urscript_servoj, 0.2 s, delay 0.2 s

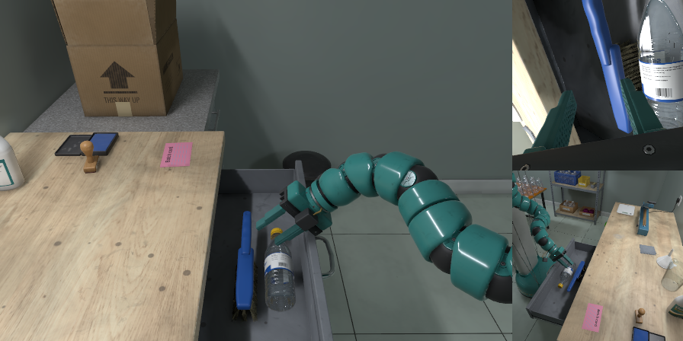R joints 43 -2 -29 33 -17 -30 20, 573 -368 881, 73 -4 -68, -68 1 -73, 48. Torso joints 771. Camera 599 274 1456, 1 -84 -55, -100 0 -1
servoj([0.7419, -0.0349, -0.5106, 0.5691, -0.2904, -0.5194, 0.3521])
rq_move(143)
set_torso([0.771])

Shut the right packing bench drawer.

servoj([0.8978, -0.1247, -0.5080, 0.6030, 0.2051, -0.5230, 0.1094])
